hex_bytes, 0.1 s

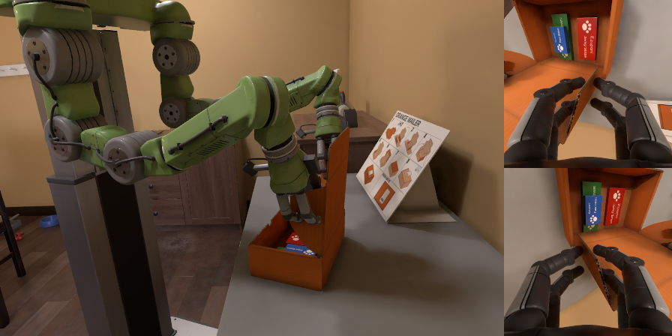R 92 276 594, 32 90 30, 35 -41 84, 13, tips 18 -13 145, 18 15 147, -18 14 146, -18 -15 147. L 195 276 817, 0 90 -44, 41 41 82, 11, tips 18 15 146, 18 -12 146, -18 -14 146, -18 12 146. Base. Camera 1255, -2 29 96, 100 7 0

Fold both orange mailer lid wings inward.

7EF7CC7F07E883F5D3E708008008008008008008008008008008008007EE8387EE81183EA1BE9A800800800800800800800800800800800800800800800
